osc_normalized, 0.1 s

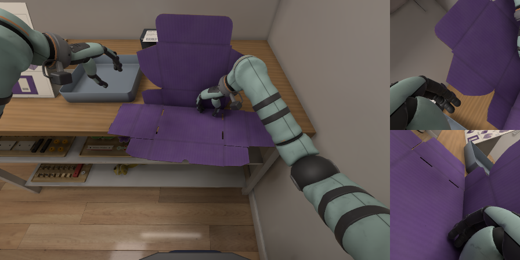R 599 -42 855, 0 0 -100, 42 91 0, 33, tips 13 17 104, 18 63 105, 3 61 105. L 570 222 1021, 25 -13 -96, -85 45 -28, 44, tips 13 -11 105, 18 -68 106, 4 -68 106. Base. Head 0 40. Camera 187 2 1285, 61 0 -79, 0 -100 0

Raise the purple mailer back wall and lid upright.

[0.000, 0.000, 0.000, 0.000, 0.000, 0.000, 0.27, 0.000, 0.000, 0.000, 0.000, 0.000, 0.000, 0.000, 0.000, 0.000, 0.062, 0.023, -0.127, 0.021, 0.050, 0.030, -0.10, 0.000, 0.000, 0.000, 0.000, 0.000, 0.000, 0.000, 0.000, 0.000, 0.000, 0.000, 0.000, 0.000, 0.000]
